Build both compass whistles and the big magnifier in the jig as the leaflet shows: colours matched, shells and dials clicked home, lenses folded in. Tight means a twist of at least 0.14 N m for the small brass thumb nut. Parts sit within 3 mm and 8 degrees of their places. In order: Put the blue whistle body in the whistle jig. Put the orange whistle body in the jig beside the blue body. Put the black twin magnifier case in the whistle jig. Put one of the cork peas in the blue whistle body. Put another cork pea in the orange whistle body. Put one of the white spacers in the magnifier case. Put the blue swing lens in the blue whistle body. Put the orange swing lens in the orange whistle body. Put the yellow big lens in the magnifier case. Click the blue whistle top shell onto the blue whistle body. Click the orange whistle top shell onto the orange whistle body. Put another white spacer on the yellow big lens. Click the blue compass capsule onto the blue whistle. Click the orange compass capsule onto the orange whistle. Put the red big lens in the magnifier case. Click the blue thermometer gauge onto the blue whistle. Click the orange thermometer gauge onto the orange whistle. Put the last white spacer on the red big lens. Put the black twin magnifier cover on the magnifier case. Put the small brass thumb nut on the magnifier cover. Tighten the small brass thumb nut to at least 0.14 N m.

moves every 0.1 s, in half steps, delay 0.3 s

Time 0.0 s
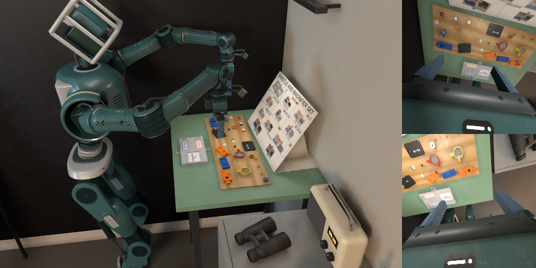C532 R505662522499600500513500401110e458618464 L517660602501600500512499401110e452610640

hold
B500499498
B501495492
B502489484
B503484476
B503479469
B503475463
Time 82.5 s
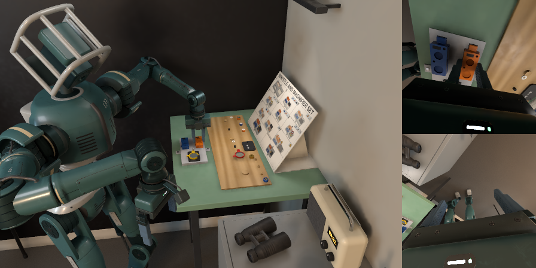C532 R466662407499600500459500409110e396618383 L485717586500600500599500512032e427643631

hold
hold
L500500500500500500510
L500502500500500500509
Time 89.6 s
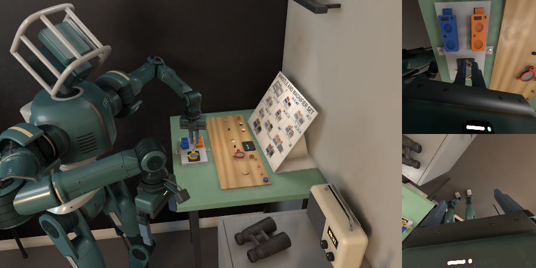C532 R466662407499600500459500409110e396617383 L480710568501600501599499487013e438642629

hold
hold
L502502500
L504504502
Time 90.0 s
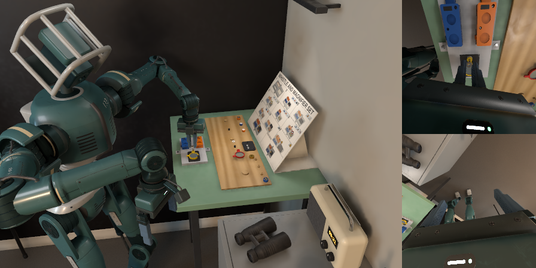C532 R466662407499600500459500409110e396617383 L479711566501600500599499486013e439642628

L502506502
L500508500
L500512500
L500518500
L500520500
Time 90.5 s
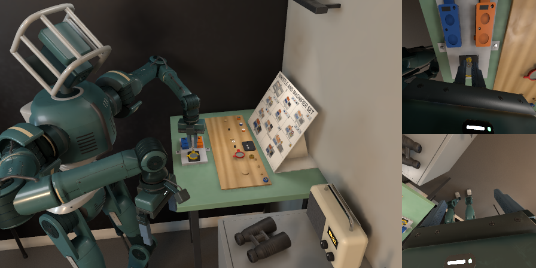C532 R466662407499600500459500409110e396618383 L479712566501600500599499486013e439642628

L500518500
L500512500
L500506500
hold
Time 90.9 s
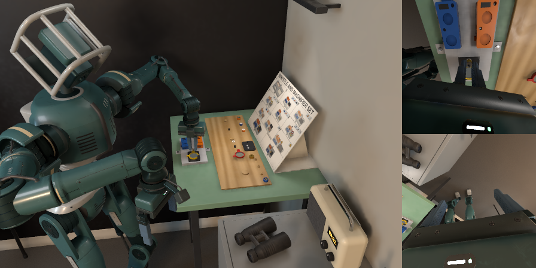C532 R466662407499600500459500409110e396618383 L479716566500600500599499486013e440641628

hold
L500500500500500500519
hold
hold
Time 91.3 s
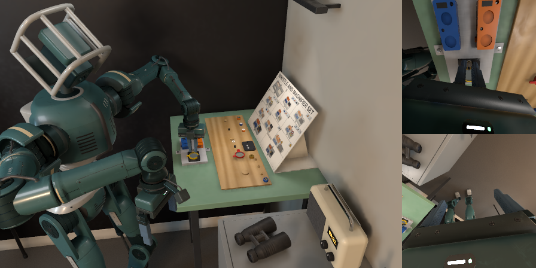C532 R466662407499600500459500409110e396618383 L479717566501600500599499486013e440641628

hold
L500496500
L500474500
L502454498500502500500
